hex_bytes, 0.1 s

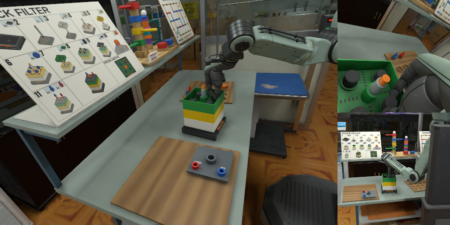R 145 334 685, 0 100 0, -25 0 97, 11, tips 20 35 149, 21 77 150, 8 54 76, -13 51 67. Base. Camera 494, -6 50 86, 99 12 0

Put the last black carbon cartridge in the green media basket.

800800800800800800FFF8017D28097FA82780B800800800800800800800800800
